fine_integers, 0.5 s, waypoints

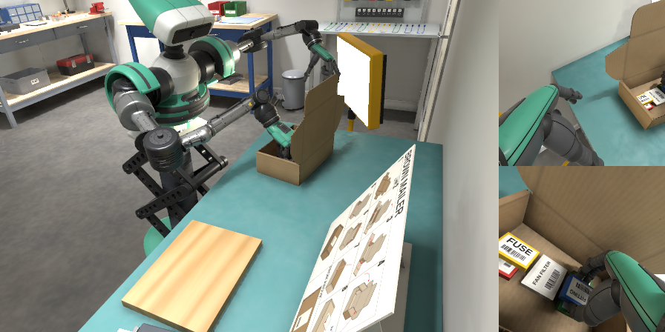R 539 -26 33, 2 1 -100, 100 -6 2, 35, tips 15 17 124, 24 67 125, 6 67 125, -10 42 56, -22 41 51. L 486 311 186, -2 -43 -90, -100 7 -1, 96, tips 15 12 123, 24 -106 124, 6 -106 125, -10 -40 66, -21 -39 60. Base. Camera 972 -897 616, -48 70 -53, 84 54 -5
53871,-2610,3288,22757,21515,285,3489,1507,1706,12437,2374,6682,12511,619,6707,12545,-997,4199,5625,-2166,4146,5132,48566,31131,18641,19055,-20411,4327,9600,1498,1210,12289,2356,-10604,12419,619,-10613,12534,-996,-4011,6607,-2142,-3938,5974,0,0,0

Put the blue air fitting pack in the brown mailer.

53858,-2605,3321,22755,21518,279,4206,1491,1325,12451,2398,7094,12530,631,7127,12588,-950,4080,5746,-2099,4060,5199,48582,31087,18627,19055,-20412,4327,9600,1560,1261,12295,2350,-10605,12435,625,-10632,12531,-999,-4014,6604,-2117,-3947,5968,16,63,6
